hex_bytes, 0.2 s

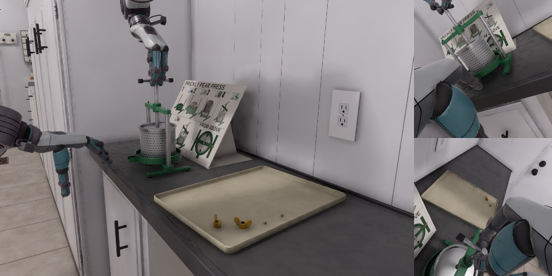R -162 50 1007, -4 100 6, 52 7 -85, 9, tips 22 42 153, 30 72 155, 6 71 156. L -334 302 824, 23 93 30, -56 38 -74, 119, tips 21 14 152, 30 -130 154, 6 -130 154. Camera 338, 0 23 97, 100 0 0

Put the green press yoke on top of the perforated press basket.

800801800800800800CDC8007D87FD8008467FA80084E7F4800801800800800800000800800800800800800800800800
